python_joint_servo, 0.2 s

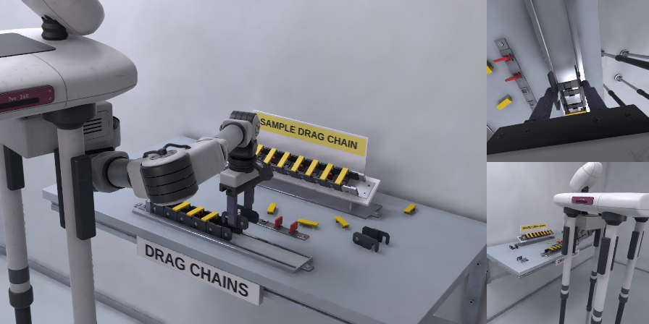R joints 102 105 -80 132 -73 87 109, 527 -189 929, 0 0 -100, -98 -21 0, 53. Torso joints 581. Base. Camera -524 -1319 1674, 63 68 -37, 74 -67 4
arm.servo_j([1.783, 1.834, -1.399, 2.312, -1.266, 1.516, 1.905])
arm.gripper.move(0.053)
torso.move(0.581)
base.move(0.000, 0.000, 0.000)

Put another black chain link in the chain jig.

arm.servo_j([1.771, 1.822, -1.451, 2.325, -1.316, 1.491, 1.919])
arm.gripper.move(0.042)
